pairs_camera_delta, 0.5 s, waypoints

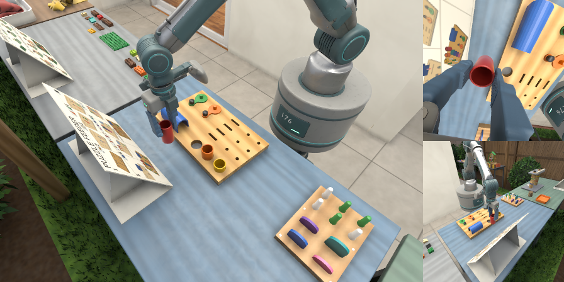R -128 -52 771, 3 62 79, 76 -53 38, 41. Base. Camera 729, 1 -63 -78

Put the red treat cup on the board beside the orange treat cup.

position x=+0 y=+0 z=+0 rotation rx=-0.2 ry=-0.2 rz=+0.7 grip=-7 | base forward=-27 left=+0 turn_left=+0.0
